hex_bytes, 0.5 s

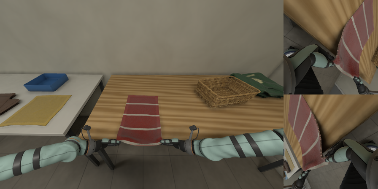R 106 501 229, -99 0 11, 5 92 38, 0, tips 10 33 106, 18 39 104, 3 42 105. L -120 501 228, 99 0 12, 5 -93 -38, 0, tips 10 -39 104, 19 -41 105, 3 -38 103. Base. Head 0 30. Camera 544, 0 64 77, 100 0 0

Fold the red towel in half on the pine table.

93F5E8804875748494FFA800800800800800800800800800937A137FD78A74AB5DFFF7FF7FD80C800800800800800800800800800800800
